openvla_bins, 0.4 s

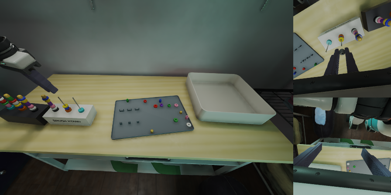R 292 95 117, 0 72 70, -99 -8 8, 128. L -407 -36 451, 7 56 83, -95 -22 23, 19. Base. Camera 504, 0 -72 -70

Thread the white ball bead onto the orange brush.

128 128 128 128 128 128 255 128 137 136 128 128 128 1 128 128 128
